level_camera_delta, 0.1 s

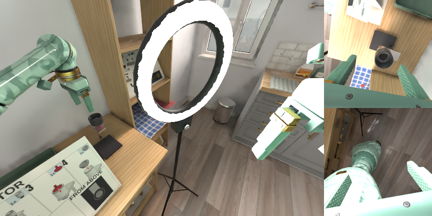R 225 183 116, 0 100 1, 100 0 1, 110. L -321 304 400, -1 100 -1, -86 0 52, 82. Base. Camera 666, 0 62 78, 100 0 0

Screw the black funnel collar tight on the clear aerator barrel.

done
